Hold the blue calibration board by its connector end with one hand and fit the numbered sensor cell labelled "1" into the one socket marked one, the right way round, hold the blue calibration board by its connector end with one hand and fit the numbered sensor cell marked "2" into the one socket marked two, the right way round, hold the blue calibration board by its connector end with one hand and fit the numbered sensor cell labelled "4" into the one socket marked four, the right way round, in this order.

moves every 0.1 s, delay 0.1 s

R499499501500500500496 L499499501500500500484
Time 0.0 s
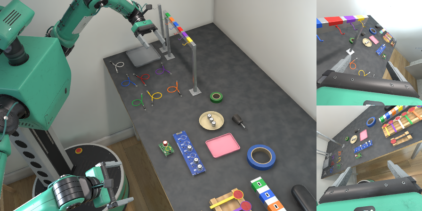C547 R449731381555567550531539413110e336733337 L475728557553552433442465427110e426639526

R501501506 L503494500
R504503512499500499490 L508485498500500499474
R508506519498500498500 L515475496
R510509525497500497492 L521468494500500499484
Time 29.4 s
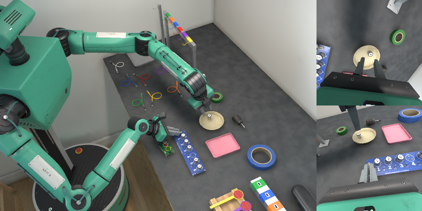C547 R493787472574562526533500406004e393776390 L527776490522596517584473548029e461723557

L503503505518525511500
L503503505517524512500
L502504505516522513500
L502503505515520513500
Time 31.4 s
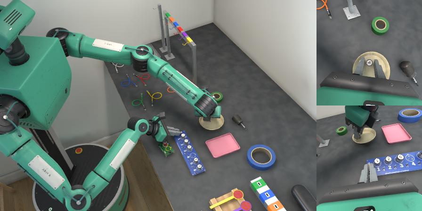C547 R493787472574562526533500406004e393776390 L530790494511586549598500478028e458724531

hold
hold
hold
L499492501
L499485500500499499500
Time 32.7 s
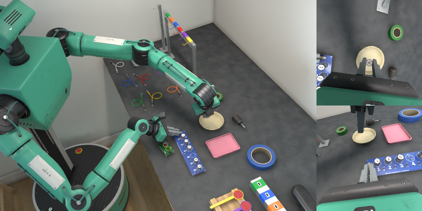C547 R493787472574562526533500406004e393776390 L526779486507595531591481537019e460721538

L492495486487469494500e500506505
L492495486487468495500e500505506
L492496485488468497500
L492496485488468498500
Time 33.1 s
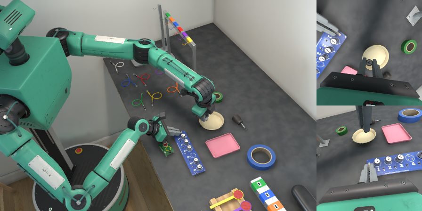C547 R493787472574562526533500406004e393776390 L523778480504599515561485578019e460723542

L491498484488467500500
L491498484488467501500
L491499483489468502500
L491500483489468503500
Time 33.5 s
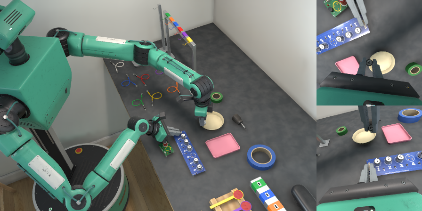C547 R493787472574562526533500406004e393776390 L520777473500600500517501598019e460727544

L491500482489467504500e498510501
L491501482489467506500e498510501
L490501481490468507500
L489502481490468508500
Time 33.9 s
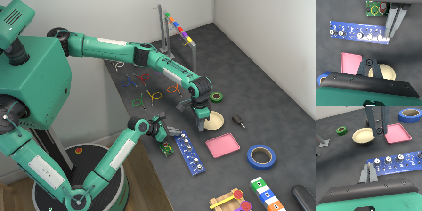C547 R493787472574562526533500406004e393776390 L516778465496599484468514594019e459731546

L489503480490469510500
L490503480490469511500
L490503479490469512500
L490504480491470513500
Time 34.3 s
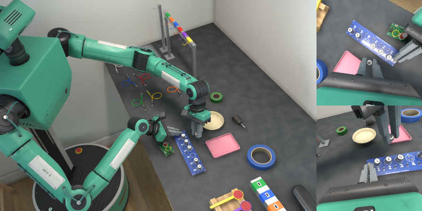C547 R493787472574562526533500406004e393776390 L512779457493594468427517566019e457738546

L490503481492472514500e495512496
L491503483492475513500
L492502486494479511500
L494502490495484509500
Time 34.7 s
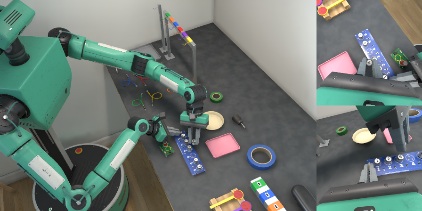C547 R493787472574562526533500406004e393776390 L508781449490588455405505531019e455745545

L496500494497492505500
hold
L499498500500500500500
hold
hold
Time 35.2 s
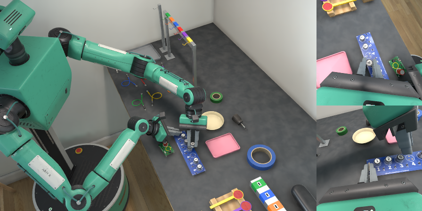C547 R493787472574562526533500406004e393776390 L507781447489586451402499520019e454748545

hold
L498500497
L498500494
L498501491
L498502489
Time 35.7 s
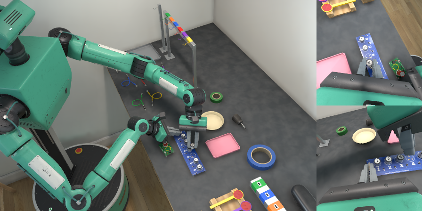C547 R493787472574562526533500406004e393776390 L506782445489586451402499520019e454747543

L498503489
L498503490
L499503494
L499503498
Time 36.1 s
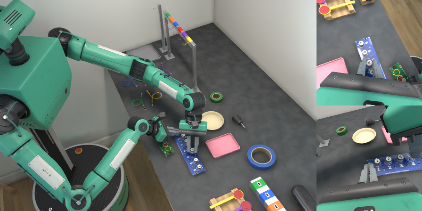C547 R493787472574562526533500406004e393776390 L506784440489586451402499520019e453747539

L499504501
L499504501
L499503501
L498502500
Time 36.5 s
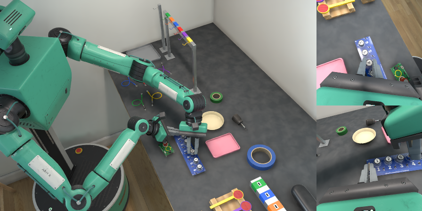C547 R493787472574562526533500406004e393776390 L506786440489586451402499520019e453748538

L499502500
L499502501
L499502501
L499502501
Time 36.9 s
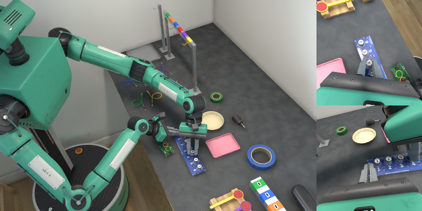C547 R493787472574562526533500406004e393776390 L506787440489586451402499520019e453749538

L499502500
L499502500
L499503501501500500500
L499503501
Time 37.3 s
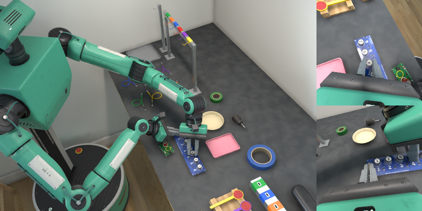C547 R493787472574562526533500406004e393776390 L506788440489586451402499520019e452749538

L499504501
L499506501
L499507501
L499508501
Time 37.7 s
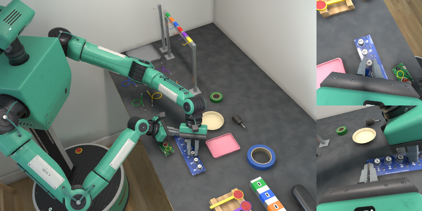C547 R493787472574562526533500406004e393776390 L506788440489586451402499520019e452749538

hold
hold
hold
L499501501
L499499501500500500510
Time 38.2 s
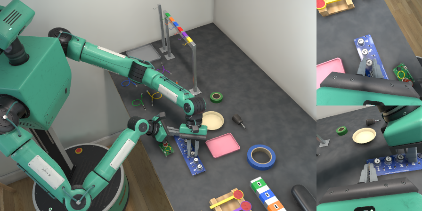C547 R493787472574562526533500406004e393776390 L506789440489586451402499520019e452749538

L499498501500500500507
hold
hold
hold
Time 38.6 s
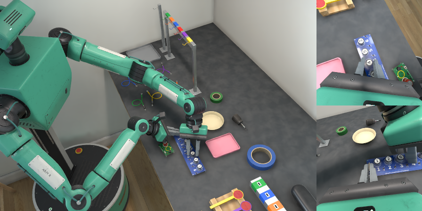C547 R493787472574562526533500406004e393776390 L506789440489587451402499520026e452749538

hold
R499499500500500500510
R499499500500500500509
hold
hold
